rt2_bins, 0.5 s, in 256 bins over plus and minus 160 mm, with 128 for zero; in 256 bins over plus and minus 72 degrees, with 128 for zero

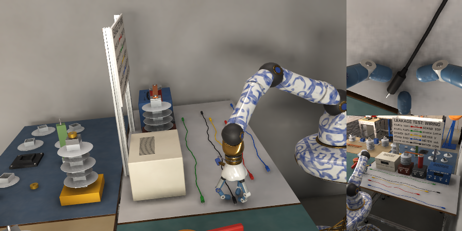R 490 360 6, 0 -1 -100, -98 -18 0, 34, tips 0 -25 132, 21 13 133, -21 12 133. Base. Camera 483 1590 787, 15 -93 -34, -99 -13 -9

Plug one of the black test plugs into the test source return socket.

0 128 130 123 128 128 129 198 128 130 128 127 128 128 130 127 128 128 128 128
